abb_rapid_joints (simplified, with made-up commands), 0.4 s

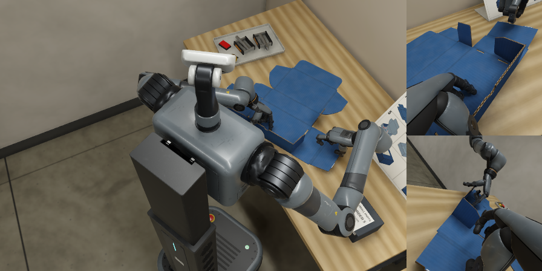R joints 13 38 -12 94 87 -85 -74, 491 -219 862, 0 19 -98, -2 98 19, 29, tips 17 16 108, 27 78 109, 6 44 75, -13 40 67. L joints 20 46 -55 117 42 -63 46, 416 54 832, -41 -16 -90, -86 40 32, 76, tips 17 22 117, 28 -98 126, 6 -44 75, -13 -40 66. Torso joints 726. Base. Camera -396 -408 2219, 39 38 -84, 64 -76 -5
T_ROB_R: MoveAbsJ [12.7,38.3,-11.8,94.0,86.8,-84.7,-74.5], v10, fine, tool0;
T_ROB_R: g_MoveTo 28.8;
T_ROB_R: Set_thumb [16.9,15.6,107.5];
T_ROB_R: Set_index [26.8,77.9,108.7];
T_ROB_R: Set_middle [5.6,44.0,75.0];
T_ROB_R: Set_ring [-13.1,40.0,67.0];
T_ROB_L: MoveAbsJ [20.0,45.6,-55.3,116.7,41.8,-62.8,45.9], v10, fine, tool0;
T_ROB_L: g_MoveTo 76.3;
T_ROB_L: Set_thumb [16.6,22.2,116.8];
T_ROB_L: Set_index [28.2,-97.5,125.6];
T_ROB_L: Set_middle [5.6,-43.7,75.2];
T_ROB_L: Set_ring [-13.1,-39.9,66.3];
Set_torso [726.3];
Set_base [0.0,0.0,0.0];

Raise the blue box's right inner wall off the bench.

T_ROB_R: MoveAbsJ [14.3,37.4,-12.2,82.6,87.6,-84.7,-84.1], v150, fine, tool0;
T_ROB_R: g_MoveTo 29.5;
T_ROB_R: Set_thumb [17.0,14.6,107.6];
T_ROB_R: Set_index [26.5,78.0,108.6];
T_ROB_R: Set_middle [5.6,44.1,75.0];
T_ROB_R: Set_ring [-13.1,40.0,67.1];
T_ROB_L: MoveAbsJ [20.2,44.8,-56.1,114.5,42.6,-62.6,45.1], v30, fine, tool0;
T_ROB_L: g_MoveTo 72.4;
T_ROB_L: Set_thumb [14.5,17.3,118.7];
T_ROB_L: Set_index [28.1,-99.1,125.2];
T_ROB_L: Set_middle [5.6,-44.5,74.6];
T_ROB_L: Set_ring [-13.1,-39.9,66.2];
Set_torso [725.4];
